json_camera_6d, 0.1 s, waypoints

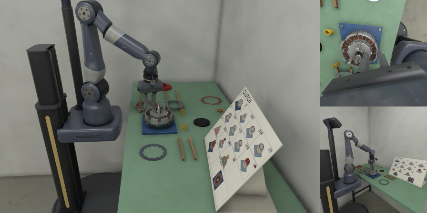R -52 -8 1217, -6 91 41, -90 12 -41, 28. Base. Camera 653, 0 -90 -44
{"arm": {"position": [-0.052, -0.008, 1.217], "rotation": [0.425, 0.401, -0.811, -0.903, 0.123, -0.412], "gripper": 0.028}, "base": [0.000, 0.000, 0.000]}

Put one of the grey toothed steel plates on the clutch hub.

{"arm": {"position": [-0.053, -0.025, 1.198], "rotation": [0.449, 0.400, -0.799, -0.893, 0.182, -0.412], "gripper": 0.031}, "base": [0.000, 0.001, 0.000]}
